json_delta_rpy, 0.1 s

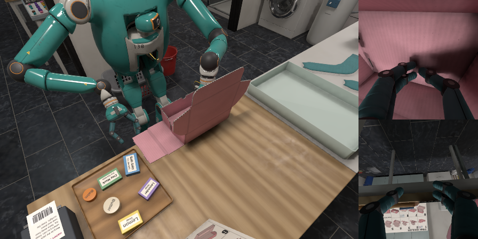R 448 -271 783, 77 5 -64, -5 100 2, 60, tips 0 -39 146, 12 38 147, -12 38 147. L 555 41 821, 26 -24 -94, -4 97 -26, 3, tips 0 9 144, 12 -13 148, -12 -10 147. Base. Camera 1008 -362 1480, -56 34 -75, 54 84 -2

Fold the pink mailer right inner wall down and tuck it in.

{"right": {"position": {"x": -0.1, "y": -0.1, "z": -1.6}}, "left": {"grip": 0.18}}
